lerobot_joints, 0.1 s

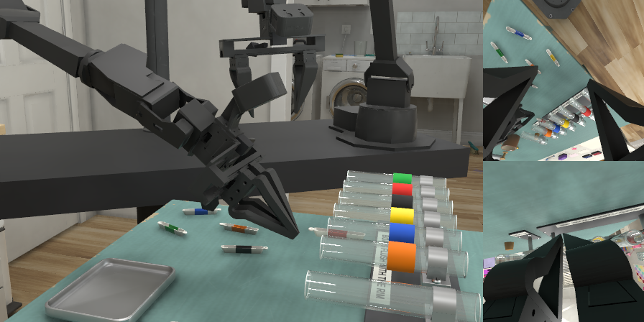R joints 42 52 57 23 22 -32, 566 32 67, 47 62 -63, -82 57 -5, 2. L joints 55 24 75 -4 82 52, 343 96 164, 5 5 -100, 5 100 5, 66. Camera 1050 -171 273, -93 28 -25, 29 96 0
{"right_j1.pos": 42.4, "right_j2.pos": 52.4, "right_j3.pos": 57.2, "right_j4.pos": 23.1, "right_j5.pos": 21.5, "right_j6.pos": -31.8, "right_grip.pos": 3, "left_j1.pos": 54.8, "left_j2.pos": 23.5, "left_j3.pos": 74.9, "left_j4.pos": -4.2, "left_j5.pos": 82.2, "left_j6.pos": 52.2, "left_grip.pos": 100}

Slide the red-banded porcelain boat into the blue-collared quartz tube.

{"right_j1.pos": 42.4, "right_j2.pos": 52.5, "right_j3.pos": 56.0, "right_j4.pos": 22.7, "right_j5.pos": 22.3, "right_j6.pos": -31.4, "right_grip.pos": 3, "left_j1.pos": 54.8, "left_j2.pos": 23.5, "left_j3.pos": 74.9, "left_j4.pos": -4.2, "left_j5.pos": 82.2, "left_j6.pos": 52.2, "left_grip.pos": 100}
